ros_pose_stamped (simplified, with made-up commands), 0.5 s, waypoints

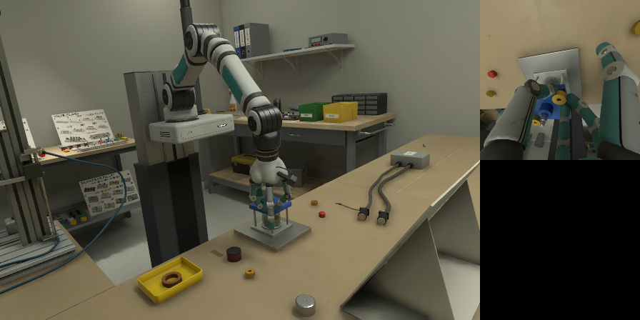R 643 -155 116, -11 13 -99, -93 -36 6, 22, tips 0 -19 147, 89 -29 145, 14 11 145, -2 19 145, -98 -32 141. Camera 1166 -801 465, -68 70 -25, 73 68 -8
pose: {position: {x: 0.6434, y: -0.1553, z: 0.1158}, orientation: {x: -0.819, y: 0.567, z: 0.083, w: 0.023}}
gripper: {position: 0.0216}
thumb: {thumb_x: 0.0000, thumb_y: -0.0193, thumb_z: 0.1467}
index: {index_x: 0.0893, index_y: -0.0292, index_z: 0.1445}
middle: {middle_x: 0.0137, middle_y: 0.0111, middle_z: 0.1453}
ring: {ring_x: -0.0024, ring_y: 0.0194, ring_z: 0.1453}
little: {little_x: -0.0978, little_y: -0.0316, little_z: 0.1413}

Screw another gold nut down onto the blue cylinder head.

pose: {position: {x: 0.6439, y: -0.1541, z: 0.1152}, orientation: {x: -0.993, y: 0.084, z: 0.059, w: 0.061}}
gripper: {position: 0.0282}
thumb: {thumb_x: 0.0000, thumb_y: -0.0223, thumb_z: 0.1457}
index: {index_x: 0.0894, index_y: -0.0292, index_z: 0.1445}
middle: {middle_x: 0.0137, middle_y: 0.0141, middle_z: 0.1443}
ring: {ring_x: -0.0063, ring_y: 0.0225, ring_z: 0.1453}
little: {little_x: -0.0984, little_y: -0.0318, little_z: 0.1417}
